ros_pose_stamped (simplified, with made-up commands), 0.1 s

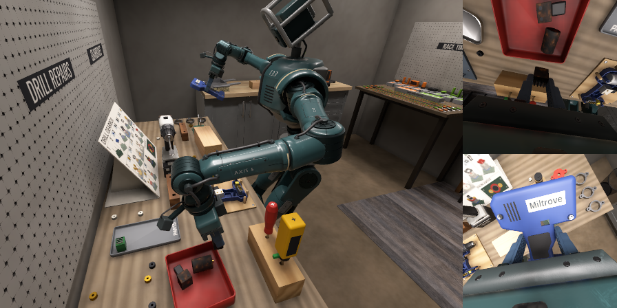R 405 -223 300, 41 0 -91, 0 -100 0, 57. L 318 595 132, -28 -10 -95, 30 -95 2, 27. Base. Camera 300 984 592, -2 -87 -50, -100 1 3
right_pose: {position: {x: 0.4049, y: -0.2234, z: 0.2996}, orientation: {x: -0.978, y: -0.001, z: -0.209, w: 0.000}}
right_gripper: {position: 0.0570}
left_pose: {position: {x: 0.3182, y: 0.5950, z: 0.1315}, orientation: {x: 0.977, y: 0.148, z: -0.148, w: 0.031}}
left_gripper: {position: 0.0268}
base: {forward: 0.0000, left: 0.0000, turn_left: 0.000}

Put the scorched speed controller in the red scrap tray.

right_pose: {position: {x: 0.4049, y: -0.2233, z: 0.2999}, orientation: {x: -0.978, y: -0.001, z: -0.209, w: 0.000}}
right_gripper: {position: 0.0471}
left_pose: {position: {x: 0.3242, y: 0.6403, z: 0.1146}, orientation: {x: 0.979, y: 0.144, z: -0.144, w: 0.026}}
left_gripper: {position: 0.0003}
base: {forward: 0.0000, left: 0.0001, turn_left: 0.000}
